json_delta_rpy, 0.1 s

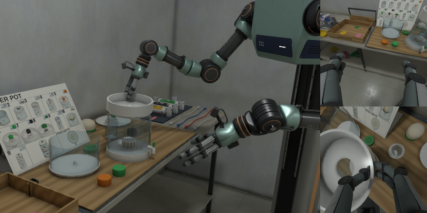R 630 -302 248, 39 9 -92, -8 -99 -13, 0, tips 0 -8 145, 12 7 146, -12 8 146. L 565 294 231, 71 -44 -55, -54 -84 -2, 126, tips 0 75 145, 12 -74 147, -12 -74 147. Base. Camera 921 1100 597, -29 -92 -27, -96 29 5

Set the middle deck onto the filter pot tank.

{"right": {"position": {"x": 0.2, "y": -0.6, "z": -8.9}, "rotation": {"roll": 1.4, "pitch": 0.4, "yaw": 0.0}}}
